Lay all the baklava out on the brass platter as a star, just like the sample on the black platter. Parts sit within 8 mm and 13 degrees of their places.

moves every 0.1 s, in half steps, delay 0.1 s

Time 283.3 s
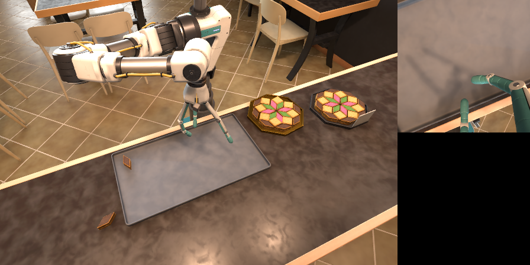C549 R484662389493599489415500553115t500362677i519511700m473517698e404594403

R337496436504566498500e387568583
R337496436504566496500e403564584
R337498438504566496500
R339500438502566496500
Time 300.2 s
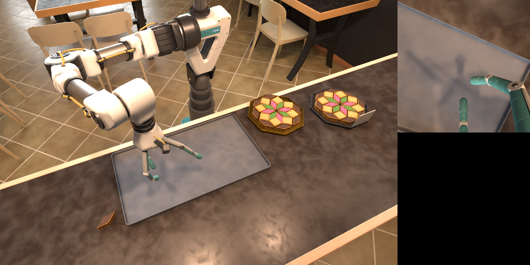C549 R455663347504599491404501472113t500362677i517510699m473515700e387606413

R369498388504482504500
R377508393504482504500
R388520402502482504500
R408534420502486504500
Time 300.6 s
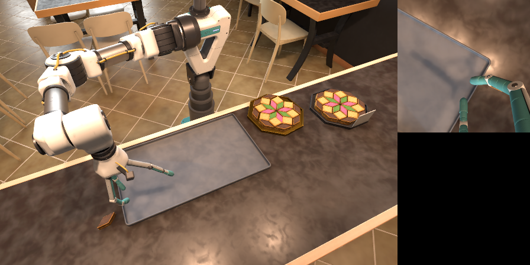C549 R434664329504600495407502463113t500362677i517510699m473515700e389605411

R431540440500490504500
R457532464
R479518484498496502500
hold
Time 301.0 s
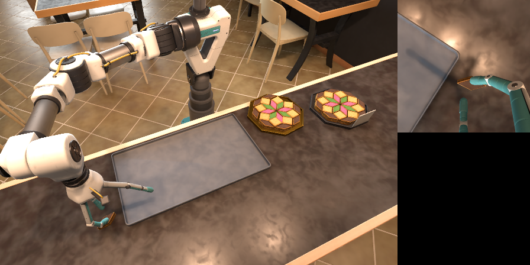C549 R421670318503600497410501457113t500362677i517510699m473515700e394606407

R500498502
hold
hold
Ri503501500m503499500
hold
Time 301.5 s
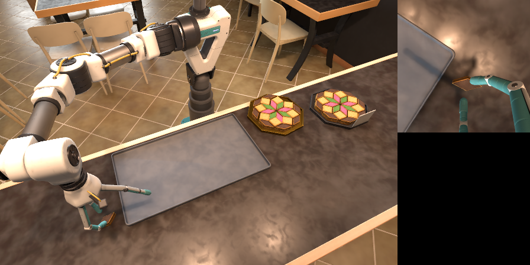C549 R420671317503600496410500456113t500362677i517510699m473515700e394607407

Rm503499500
Ri502501500m503498500
hold
Ri501501500
Rm501499500
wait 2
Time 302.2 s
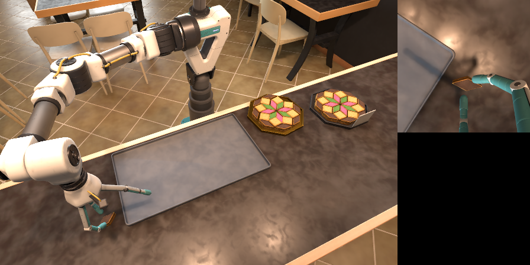C549 R420671317503600496410500456111t500362677i521512700m479512700e394607407

hold
hold
R502494504
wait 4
R503504506
R505514506500498500500
R505522506
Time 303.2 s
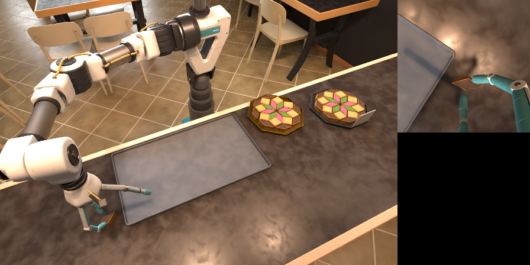C549 R420670317503600496410500456111t500362677i521512700m479512700e394607407

R503524506
R502522504
R502516504
hold
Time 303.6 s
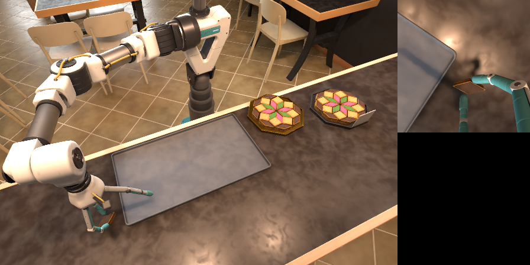C549 R421674318503600496410500455111t500362677i521512700m479512700e393608407

hold
hold
R500498504
hold
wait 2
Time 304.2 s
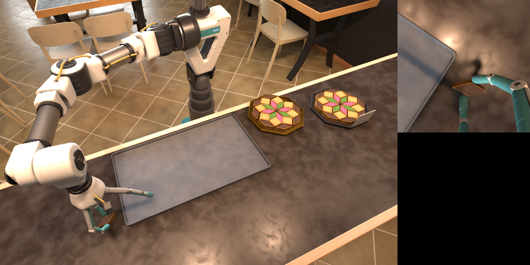C549 R421676318503600496410500455111t500362677i521512700m479512700e393609407

Ri498499501m502499501
hold
hold
Ri498499501m502499501
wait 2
Ri497498500m503499500
Rm503498500
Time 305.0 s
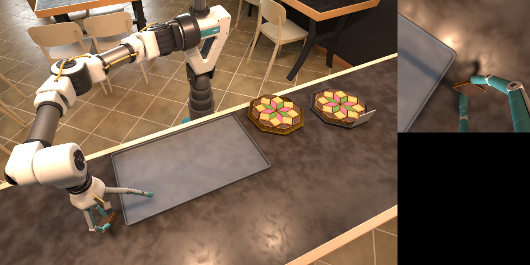C549 R421676318503600496410500455107t500362677i518511701m482510701e393609407

Ri496498500m503498500
Ri496498499m504499499
Ri496499499
hold
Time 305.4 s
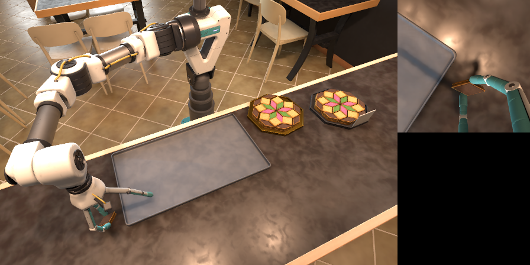C549 R421676318503600496410500455105t500362677i517509702m483509702e393609407

hold
R502472504
R505448506
R519430516500504500500
R539428531500510500500e500476502
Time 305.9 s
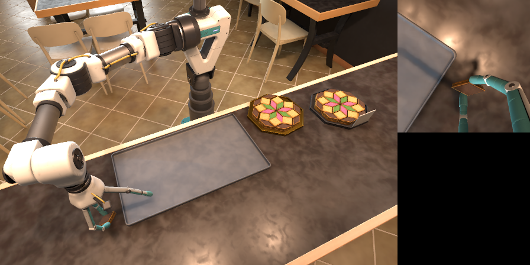C549 R421673318503600496410500455105t500362677i517509702m483509701e393608407

R566442552500516502500e495482510
R588456572500522502500e489484515
R611474590500528502500
R626486599500534500500
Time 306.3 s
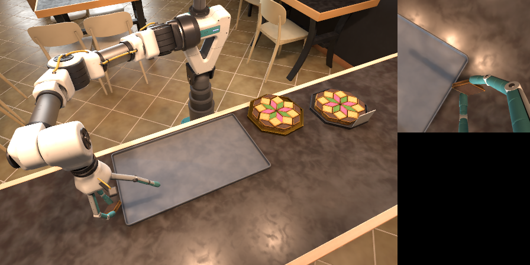C549 R429664324502600495408500462105t500362677i517509702m483509701e392605409

R636494606500536498500
R637496608500536498500
R639496610502536498500e519488488
R639496610502536498500e526482482
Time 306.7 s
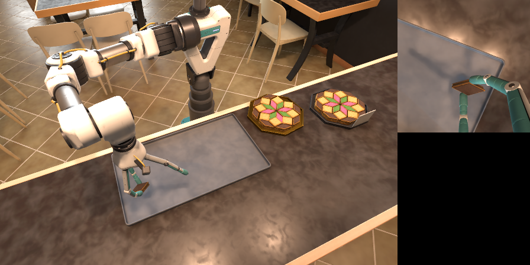C549 R449663339501600494402499480105t500362677i517509702m483509701e391604410

R639498610502536498500e536480475
R639498610502538498500e547476470
R639500610502538500500
R639498608502538500500
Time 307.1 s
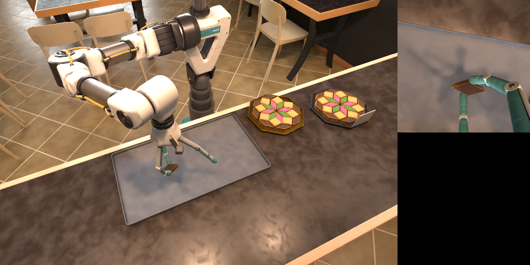C549 R471663355500600494400500499105t500362677i517509702m483509701e396600406

R639498608500536500500
R637498608500536498500e590468459
R637498610500536498500e600460462
R637498610500538498500
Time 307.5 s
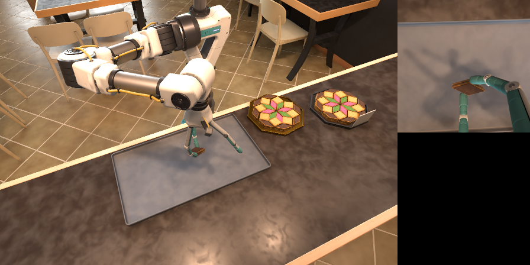C549 R493663372498600494402499519105t500362677i517509702m483509701e409595399

R639498610500538498500
R639498610500536498500
R637500608500536500500e638464478
R637500608500536500500e642464486
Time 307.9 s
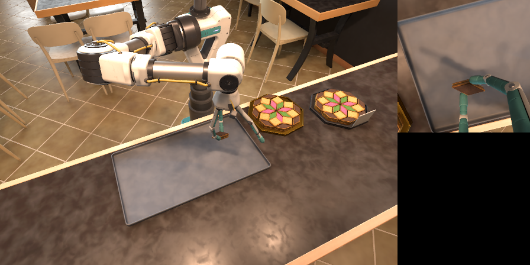C549 R515663388498600495408500539105t500362677i517509702m483509701e429588393

R639498610500538498500e647464496
R639498610500538498500e652472505
R639498608500536498500e655476515
R637498608500536498500e654480525
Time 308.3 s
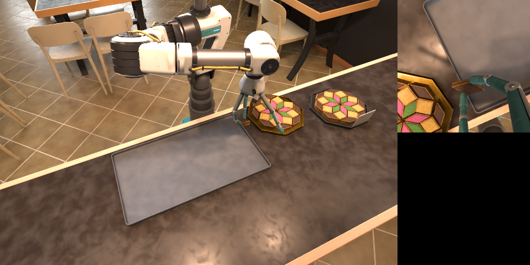C549 R537663405496600495417500556105t500362677i517509702m483509701e453582392

R637500608500536498500e652482535
R637500610500536498500e653488545
R637500608500536498500e648490555
R637500608500536498500
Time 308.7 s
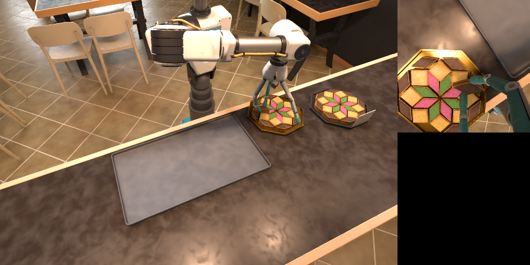C549 R559663421496600496430500571105t500362677i517509702m483509701e479578397

R630508601500534498500
R618516594500532498500
R598526579500526498500
R575530561500520498500
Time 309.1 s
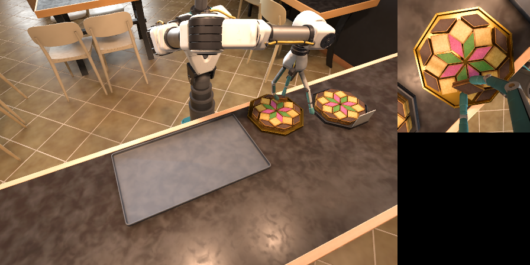C549 R580664437495600497445500583105t500362677i517509702m483509701e502578407

R545524538
R522514520
hold
hold
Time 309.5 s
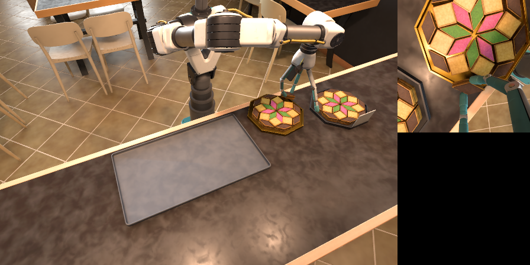C549 R590668444495600497452500588105t500362677i517509702m483509701e512581413

hold
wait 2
R498500502
R498500500
hold
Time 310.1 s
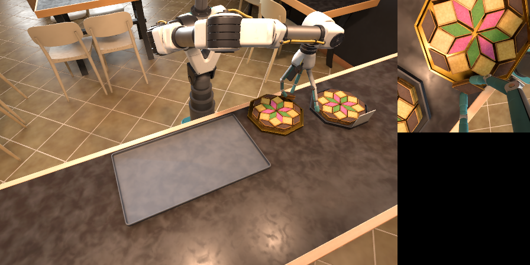C549 R590669444496600497452500588105t500362677i517509702m483509701e512581413

hold
hold
R500508500500504500500
R500520500500508500500
R500526500
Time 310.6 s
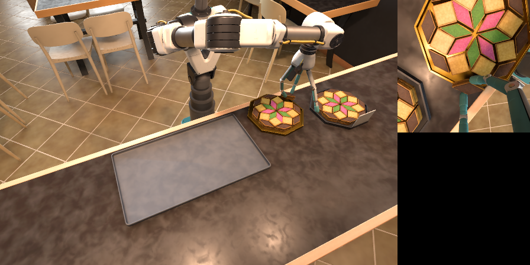C549 R590669444496600497453500588105t500362677i517509702m483509701e511581413

R500526502
R502520502
R502516504
hold
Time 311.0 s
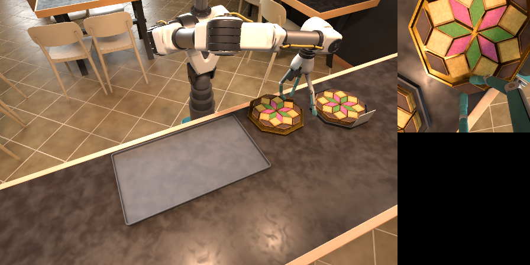C549 R590673444495600498455500589105t500362677i517509702m483509701e512583412

R502504504
hold
hold
hold
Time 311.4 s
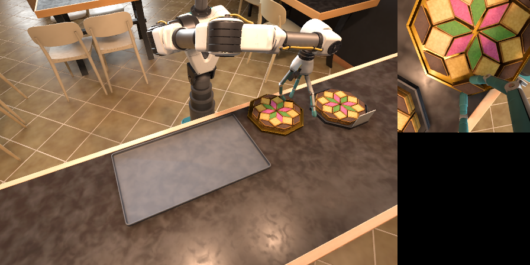C549 R590674444495600498455500590104t500362677i517509702m484509701e512584412

hold
R502500504
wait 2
Ri500503500m498501500
hold
Ri500503500
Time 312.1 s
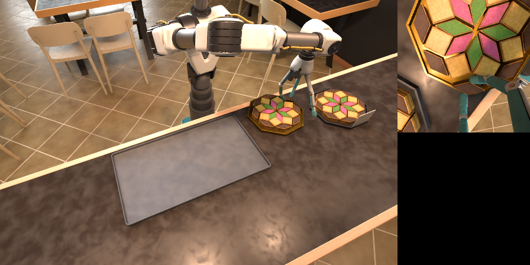C549 R590674444495600498455500589106t500362677i518510702m483509701e513584412

R500500502i501502500m498501500
hold
Ri502500500m498501500
Rm498502500
Ri502500499
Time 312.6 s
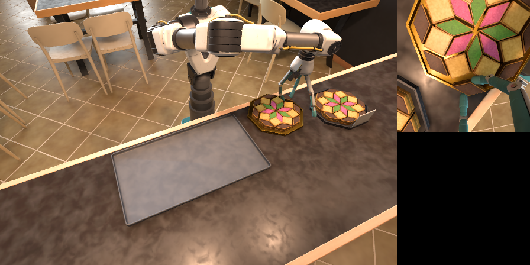C549 R590675444495600498455500589109t500362677i519512702m481510701e513584412

Rm497502500
Ri502500499m497501500
Ri500500499m497501500
Ri499499499m497502500
Rm497502500
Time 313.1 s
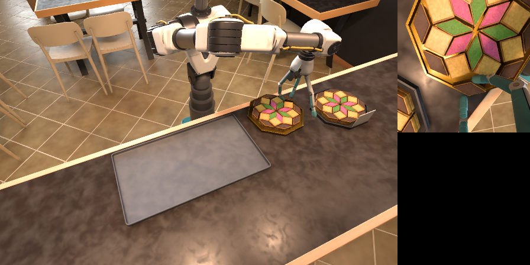C549 R590675444495600498455500590113t500362677i520512700m477513701e513584412

hold
R502496502497500506500m499501499
R506494504491500515500m499501499
R506490504486500527500
R506490504481500535500
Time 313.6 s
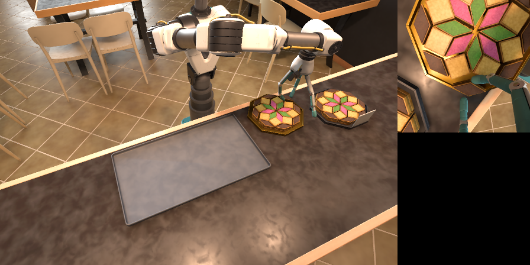C549 R590674444493600497455500589114t500362677i520511700m474515700e514584413

R500490500481500531500
R492492495488500521500
R487494491
R485496491
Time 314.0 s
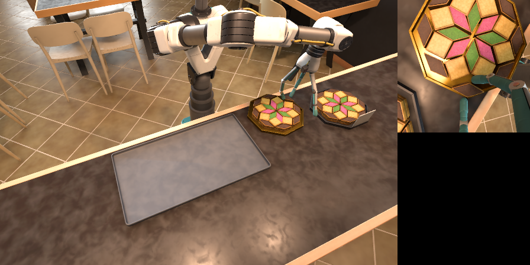C549 R589673443477597488455500590115t500362677i520511700m473515700e523584423

R485498491
R488498495498500500500
R492498495
hold
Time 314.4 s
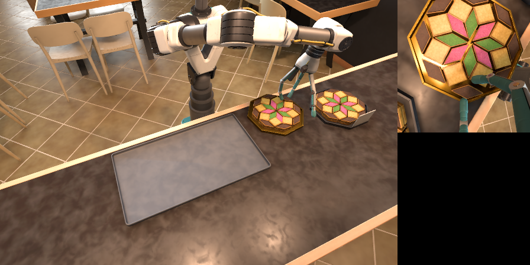C549 R587673442475596487455500589115t500362677i520511700m473516700e522583422

R498498500
hold
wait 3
R498496502
hold
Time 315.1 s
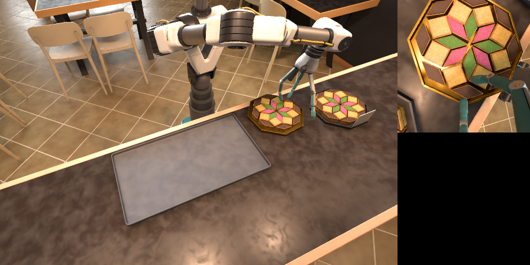C549 R587673441475596487455501590115t500362677i520511700m473516700e522583422

hold
hold
hold
R502474504
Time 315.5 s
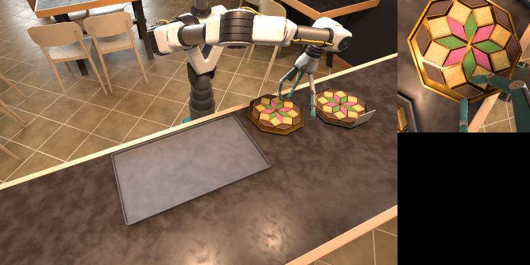C549 R586672441475596487455501590115t500362677i520511700m473516700e522583422

R502446504
R486400499502500496500
R465370489505500490500
R432370476509500483500e388424446
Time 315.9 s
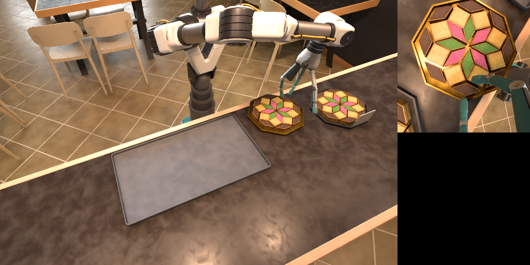C549 R586666441476596487455501589115t500362677i520511700m473516700e521580422

R407392466514500477500
R389432460516500473500
R385464460516500471500
R398486467514500475500
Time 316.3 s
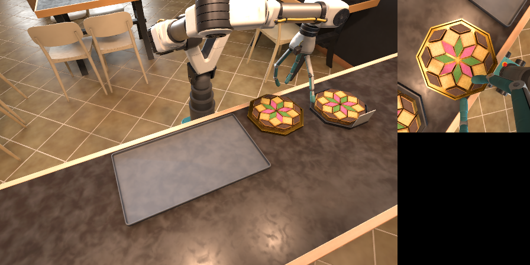C549 R575649437487599492455501589115t500362677i520511700m473516700e501569412

R420494475512500481500
R451498488
R478498496504500496500
hold
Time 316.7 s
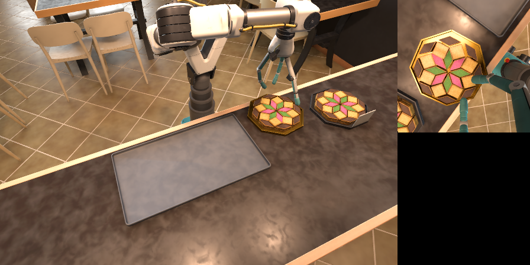C549 R561647432500600499455501589115t500362677i520511700m473516700e479570402

hold
hold
R500498502500500500500
hold
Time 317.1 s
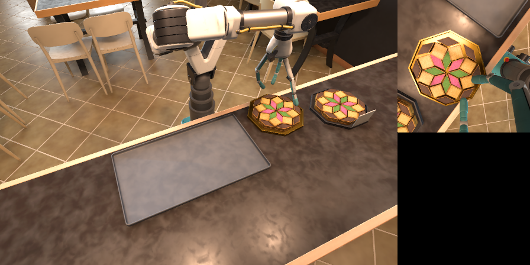C549 R561647432500600500455500589115t500362677i520511700m473516700e478570401

hold
hold
hold
hold
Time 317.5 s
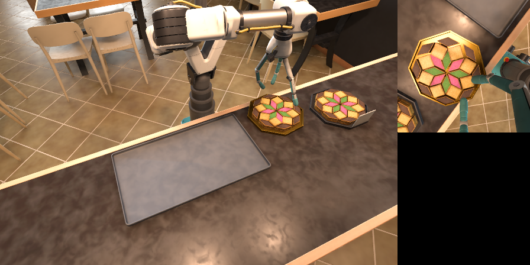C549 R561647432500600500455500589115t500362677i520511700m473516700e478570401

hold
hold
hold
hold
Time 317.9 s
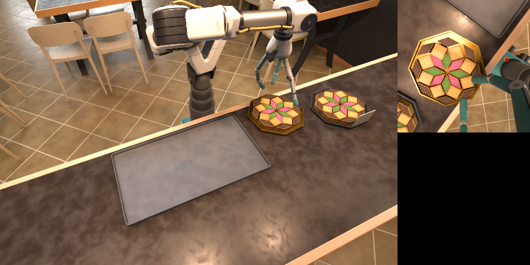C549 R561647432500600500455500589115t500362677i520511700m473516700e478570401

hold
hold
hold
hold
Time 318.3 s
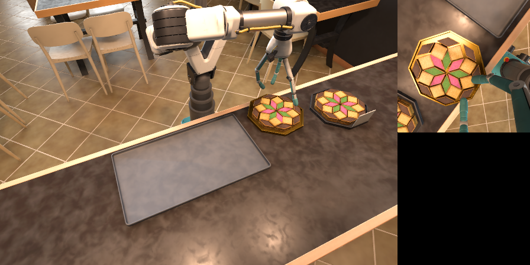C549 R561647432500600500455500589115t500362677i520511700m473516700e478570401

done
